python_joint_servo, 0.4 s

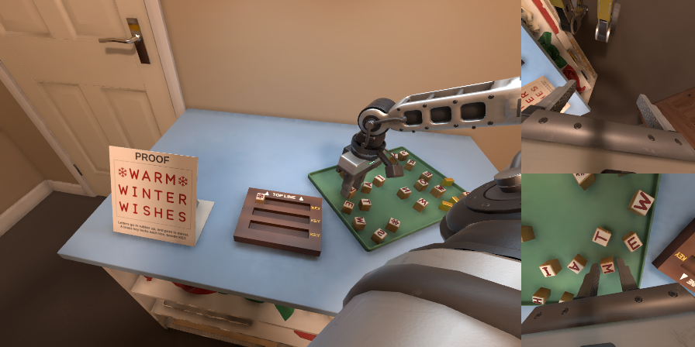R joints 37 98 -65 107 -92 62 -165, 294 -490 31, 0 0 -100, 6 100 0, 32. L joints -21 132 46 132 -49 76 -118, 283 189 277, 0 0 -100, 0 100 0, 110. Torso joints 355. Base. Head -37 43. Camera 106 -50 474, 58 -44 -68, -61 -79 0
right.servo_j([0.653, 1.719, -1.133, 1.876, -1.600, 1.084, -2.888])
right.gripper.move(0.032)
left.servo_j([-0.362, 2.310, 0.808, 2.313, -0.854, 1.330, -2.058])
left.gripper.move(0.110)
torso.move(0.355)
base.move(0.000, 0.000, 0.000)
head.move(-0.653, 0.751)

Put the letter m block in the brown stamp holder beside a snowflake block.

right.servo_j([0.656, 1.724, -1.128, 1.880, -1.595, 1.091, -2.890])
right.gripper.move(0.012)
